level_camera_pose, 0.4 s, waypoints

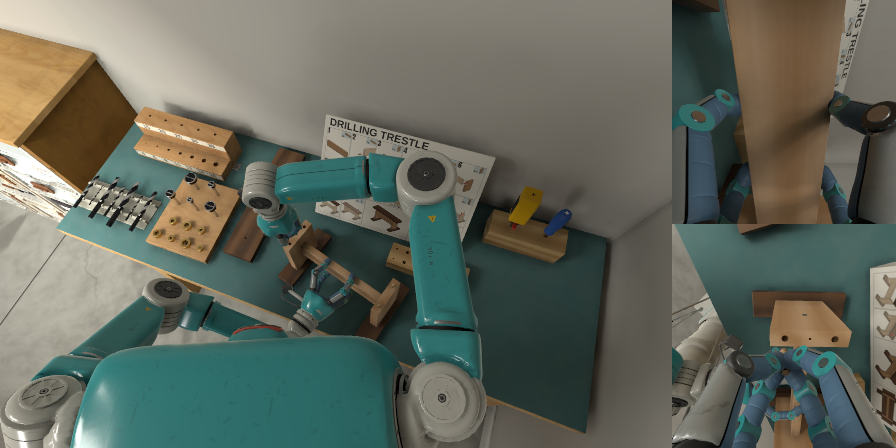R -172 809 370, 1 100 0, 99 -1 16, 1, tips 0 -6 122, 7 0 122, 0 9 122, -7 0 122. L -52 936 314, 58 2 81, -56 -71 42, 78, tips 0 48 123, 44 0 123, 0 -43 122, -49 0 122. Base. Camera 1025, -6 90 44, 100 7 0
R457702343501600500599499516001t500500500i500500500m500500500r500500500 L487734328558502581444429542078t500500500i500500500m500500500r500500500 B500500500

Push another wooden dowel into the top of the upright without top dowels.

R457705343501600500599499516000t500518487i473503479m499470475r528503478 L487734328558502581444429542063t500456485i440495463m508558461r554497474
